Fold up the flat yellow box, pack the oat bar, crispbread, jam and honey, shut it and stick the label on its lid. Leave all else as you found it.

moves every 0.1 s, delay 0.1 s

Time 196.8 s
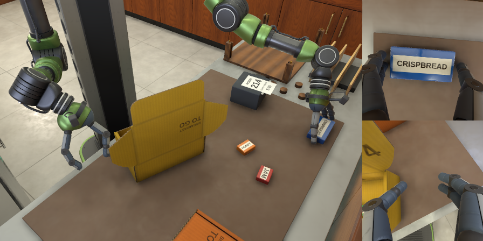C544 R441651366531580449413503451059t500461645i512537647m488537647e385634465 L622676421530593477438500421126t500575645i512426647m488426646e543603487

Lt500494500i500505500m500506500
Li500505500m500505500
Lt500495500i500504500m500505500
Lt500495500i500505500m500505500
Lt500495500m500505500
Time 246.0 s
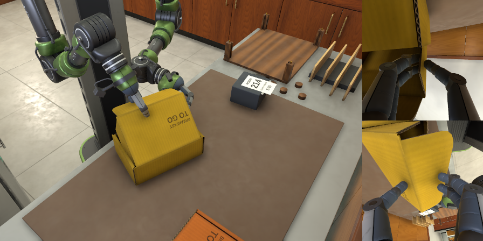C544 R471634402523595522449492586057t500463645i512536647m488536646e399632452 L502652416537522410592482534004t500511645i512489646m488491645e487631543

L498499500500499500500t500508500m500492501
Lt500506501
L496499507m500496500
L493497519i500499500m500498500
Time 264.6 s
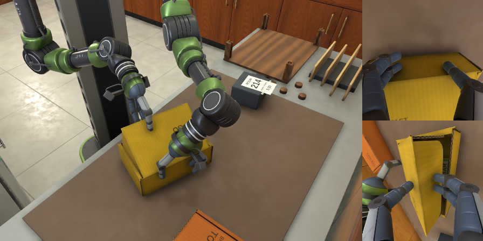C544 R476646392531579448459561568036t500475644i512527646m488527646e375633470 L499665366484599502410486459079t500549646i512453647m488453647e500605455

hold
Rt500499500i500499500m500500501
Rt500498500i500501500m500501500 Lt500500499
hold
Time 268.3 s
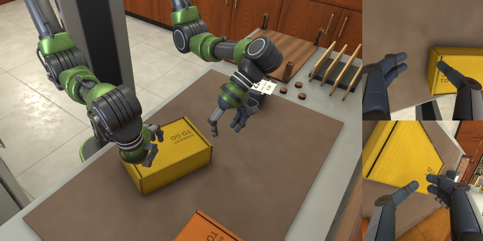C544 R484643368534564569518423562019t500482645i512517647m488517646e421607409 L538650398493599488415488449056t500536645i512464647m488463647e509622483

R507506454523535493500t500499500i500501500 L553501567493487490500
R505505470513523495500 L551499567493486489500
L550498569493486488500
L548498570494486487500
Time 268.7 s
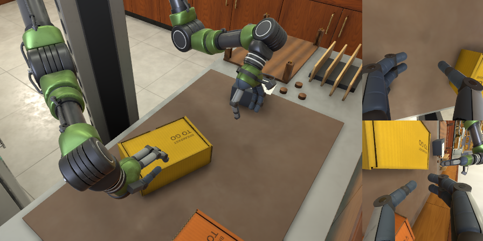C544 R487644354561542567529409531021t500480646i512518647m488518647e419599399 L556650419507598480422492437058t500538645i512463647m488463647e506628499

L546499572494486487500
L543499572495486486500
L540500574496485486500
L538500575496483485500
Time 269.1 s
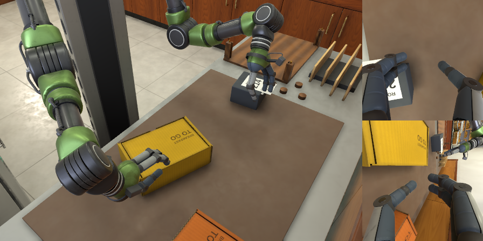C544 R488644354562542566529409530021t500480646i512518647m488518647e419599400 L572650443525594475433498426058t500538645i512463647m488463647e499632511

L535501577496481486500
L531502578494479487500
L526503580492476489500
L520503581490473490500
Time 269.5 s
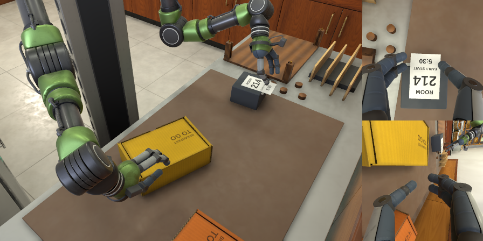C544 R487645354562542566529409531021t500480646i512518647m488518647e419599400 L584650469544587477450502413058t500538645i512463647m488463647e489633518

L514502568490476492500
L507501543
L503500519497493497500
hold
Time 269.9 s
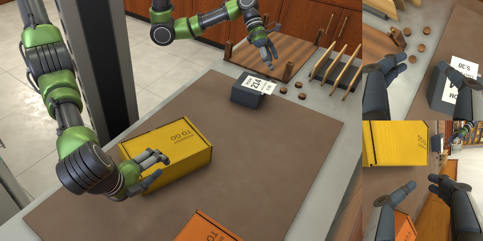C544 R487644354562542566529409531021t500480646i512518647m488518647e419599399 L589651489556581480472496404058t500538645i512463647m488463647e481634520

hold
hold
hold
hold
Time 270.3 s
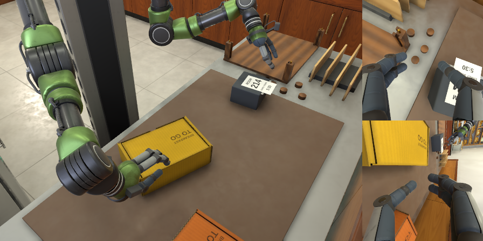C544 R487645354562542566529409531021t500480646i512518647m488518647e419599400 L590651490557580481473496404058t500538645i512463647m488463647e481634520

R498499501
L498499500
hold
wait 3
B500501506
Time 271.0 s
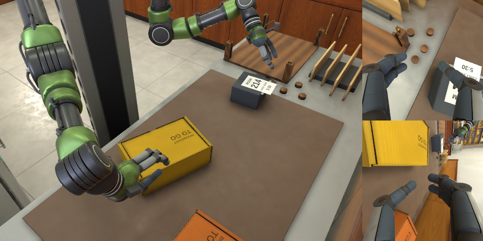C544 R487645354562542566529409531021t500480646i512518647m488518647e418599400 L589651489557580481473496404058t500538645i512463647m488463647e480634520

B500502517
B500503530
L501500501 B500504542
B500505553
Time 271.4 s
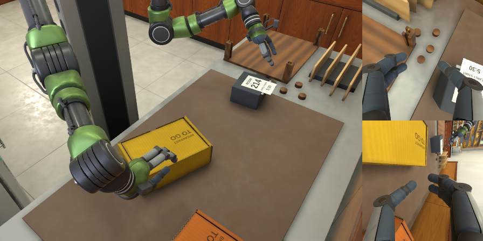C544 R497645358558542569527409532021t500480646i512518647m488518647e428599400 L591651499558580485479496402058t500538645i512463647m488463647e480634525

B500506563
B500507570
B499508575
B499508579
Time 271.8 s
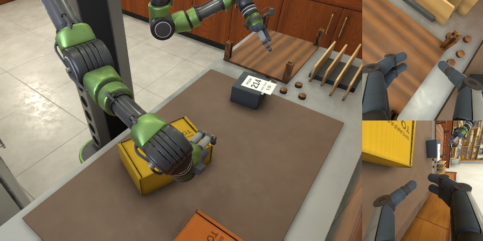C544 R526645376544542579521409537021t500480646i512518647m488518647e451599405 L592651532560580495497496400058t500538645i512463647m488463647e479634538

B499508581
B500508581
B500508577
B500507572
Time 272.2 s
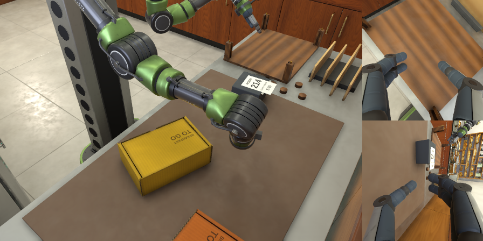C544 R557644405525542587512409541021t500480646i512518647m488518647e478599416 L585651573559580509520496402058t500538645i512463647m488463647e473634552

B499507566
B499506558
B500505547
B500503535
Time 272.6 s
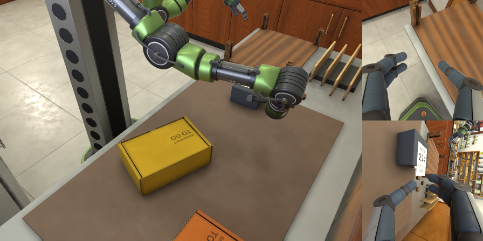C544 R576644433509542590504409542021t500480646i512518647m488518647e495599428 L573651603556580520538496407058t500538645i512463647m488463647e468634561

B500502523
B500501511
hold
R498499499
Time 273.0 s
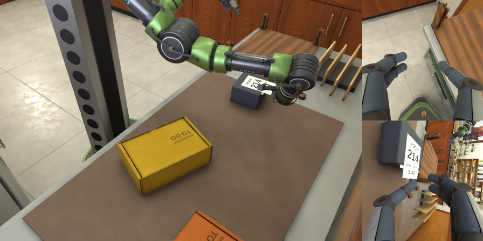C544 R581645442503542590502409542021t500480646i512518647m488518647e499599431 L568651612555580523543496410058t500538645i512463647m488463647e466634563

hold
hold
hold
R498522499
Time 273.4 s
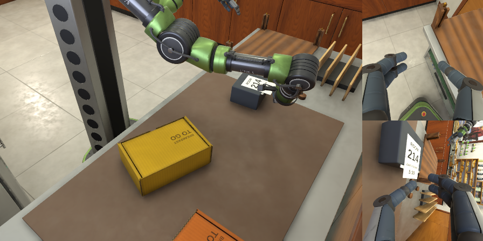C544 R580645442504542591502409542021t500480646i512518647m488518647e498600431 L568651611555580523543496410058t500538645i512463647m488463647e466634563

R497542497500501500500
R496542497
R497524498
R498507499
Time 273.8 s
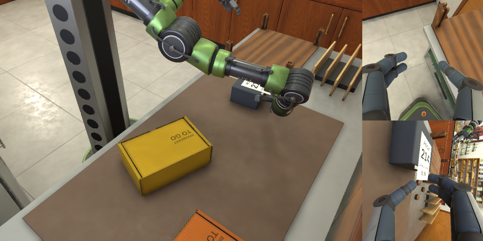C544 R580656441504542591502409542021t500480646i512518647m488518647e500598430 L568651611555580523543496410058t500538645i512463647m488463647e466634563

hold
hold
R499499500
hold
hold
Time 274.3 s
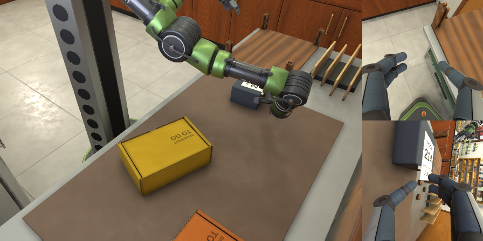C544 R580657441504542591502409542021t500480646i512518647m488518647e500598430 L568651611555580523543496410058t500538645i512463647m488463647e466634563

hold
hold
R499504510
R499509520
R500513528
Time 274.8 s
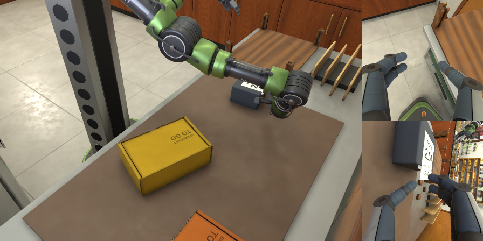C544 R580657442504542590502409542021t500480646i512518647m488518647e499598432 L568651611555580523543496410058t500538645i512463647m488463647e466634563

R500512528
R499508521
hold
hold
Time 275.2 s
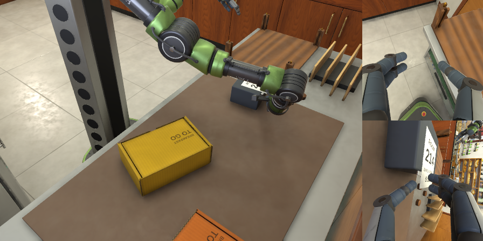C544 R580661451504542590503409542021t500480646i512518647m488518647e498601435 L568651611555580523543496410058t500538645i512463647m488463647e466634563

Rt500505500i500495500m500496500
R499500500m500495500
Rt500505500i500495500m500495500
Rt500505500i500494500m500495500
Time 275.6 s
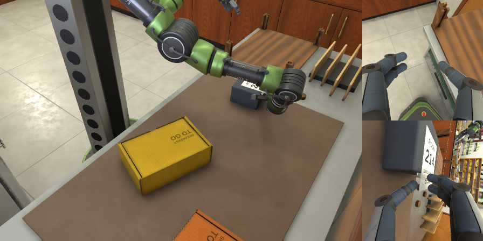C544 R580661451504542590503409542014t500484646i512515647m488515647e498601435 L568651611555580523543496410058t500538645i512463647m488463647e466634563

Rt500505500i500495500m500495500
Rt500505500i500494500m500495500
Rt500505500i500494500m500494500
Rt500505500i500494500m500494500
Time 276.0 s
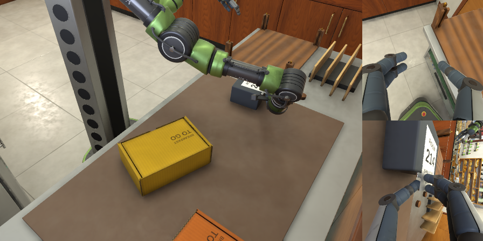C544 R580662451504542590502409542003t500490646i512509647m488510647e499601435 L568651611555580523543496410058t500538645i512463647m488463647e466634563

Rt500502499i500498499m500499499
Rt500504497i500496497m500497497
Rt500506496i500494496m500496497
Ri500494497
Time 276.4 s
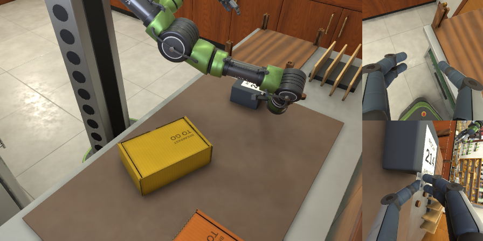C544 R580661451504542591502409542000t500492645i512508647m488508646e499601436 L568651611555580523543496410058t500538645i512463647m488463647e466634563

Rt500505498i500493498m500496499
hold
hold
R499493499 L504501474497505504500t500492500i500508500m500508500
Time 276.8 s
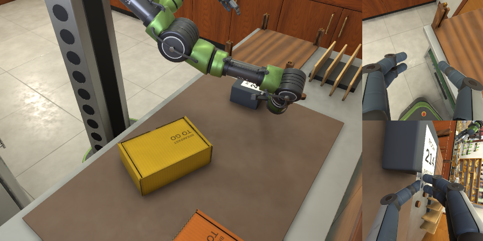C544 R580661451504542591503409542000t500492645i512508647m488507646e499601436 L568651611555580523543496410058t500538645i512463647m488463647e466634563

R498487500 L508502448495510508500t500488500i500512500m500512500
R496481501 L509503426493515511500t500488500i500512500m500512500
R494477502 L508503419493516512500t500488500i500512500m500512500
R492473502 L505504418493516512500t500488500i500512500m500512500
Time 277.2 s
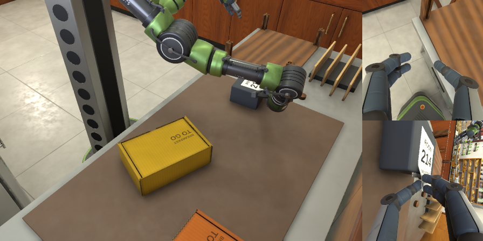C544 R580658452504543590503410542000t500493645i512506647m488507646e496604436 L571652595550586513533495406036t500527645i512474647m488473647e467634564

R492470503 L503504418493516512500t500497499i500502499m500502499
R499464498501501499500 L501504418493516511500t500490497i500508498m500508498
R505461489502502498500 L500504418494516510500t500498500i500502500m500502500
R495471470506508495500 L500504417494515510500t500491497i500508498m500508498
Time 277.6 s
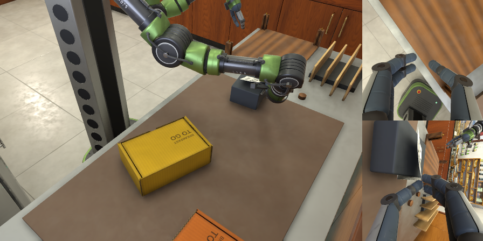C544 R578648452505542590502409542000t500493644i512506647m488507646e494606437 L572654568539592499517491402018t500517644i512482646m488482646e470634564

R477487454511515492500 L499503416494515510500t500501502i500501501m500501501
R458503443515521489500 L497502416495515510500t500497500i500502500m500502500
R449509441517523488500 L495499416495515509500t500490497i500508498m500508498
R443508444516524487500 L492498417496515509500t500498500i500502500m500502500
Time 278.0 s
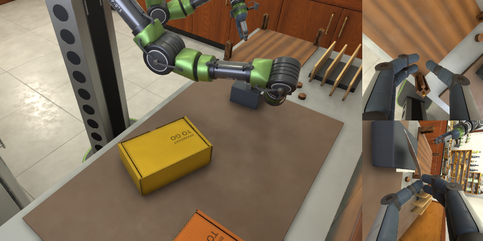C544 R572643437524531592500405531000t500493644i512506647m488507646e479616431 L572655540527596488501487401012t500514645i512485646m488485646e476633563

R440504448515524486500 L491496418496514509500t500493497i500507498m500507498
R438499452513526486500 L488494419497514509500t500507503i500496502m500496502
R437494454511527487500 L485493419497514509500
R437492454509528489500 L481491420498514509500
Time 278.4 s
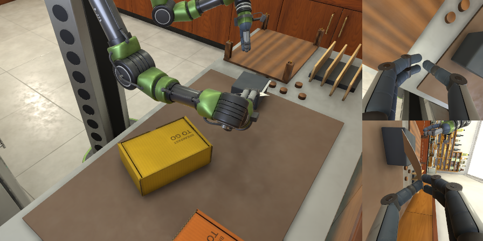C544 R553644419553510584492402516000t500493644i512506647m488507646e456627434 L569654512515597482487483402005t500511644i512489645m488489645e485632558

R439491452506529491500 L477490421499514508500
R444493448504529495500 L472489422500514507500
R449495444502528500500 L469490424501515507500
R453498442501527505500 L465491426501514506500
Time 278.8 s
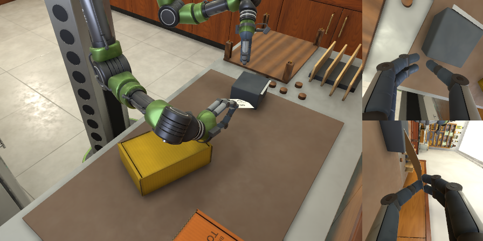C544 R534641402578499562488402513000t500493644i512506647m488507646e441632442 L561651486502598480473481406012t500515646i512486647m488486647e493629549

R453500441501526509500 L463492427502514505500
R450501444501525512500t500504499m500495498 L460493428501513504500
R446500447502526514500 L458494429501513504500
R444500453501528515500 L457495430500512503500
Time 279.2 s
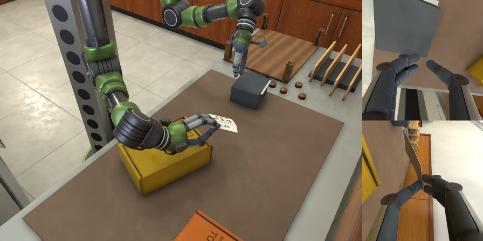C544 R519642382593507537502401514000t500493645i512506647m488507646e436633444 L549648461494598483459482411012t500515646i512486647m488486647e497625537

R442501460501531516500 L456496431500511502500
R443504471500533516500 L455498431500510502500
R445506484500534515500 L455499431499509501500
R445507505501535513500 L454499431499508501500
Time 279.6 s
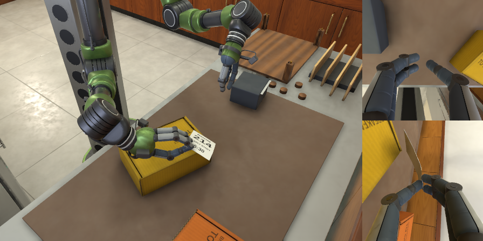C544 R500643368597524503524403508000t500493645i512506647m488507646e432634451 L534648437489598485449482416012t500515646i512486647m488486647e497619523

R445506524503535511500 L454498432498507501500
R447501543505533507500 L453498433498506500500
R450498552507530505500 L452497434498505500500
R454506546507524503500 L450497435498504499500
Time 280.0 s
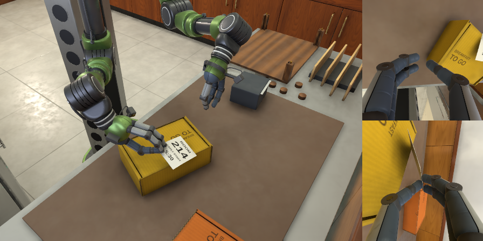C544 R482645374587536467536407492000t500493645i512506647m488507646e429632477 L519648414487598485442480421012t500515646i512486647m488486647e495611509

R458516532507517504500 L451496439498504499500
R471517516505510503500 L464497457
R484511507 L481498477
hold
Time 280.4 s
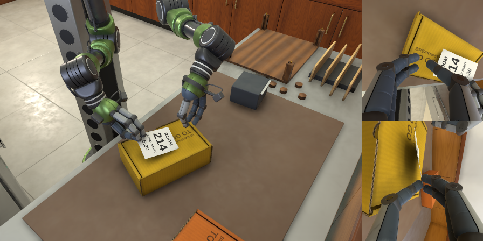C544 R469649384578542453536409479000t500493645i512506647m488507646e431628490 L505647395487598485438480424012t500515646i512486647m488486647e492602497

hold
R500499502
L500499502499500500500
hold
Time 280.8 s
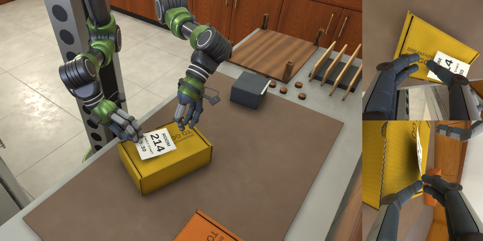C544 R468650384577543453537410478000t500493645i512506647m488507646e431628491 L504647395487598484439480424012t500515646i512486647m488486647e491602497

hold
R500500501
hold
hold
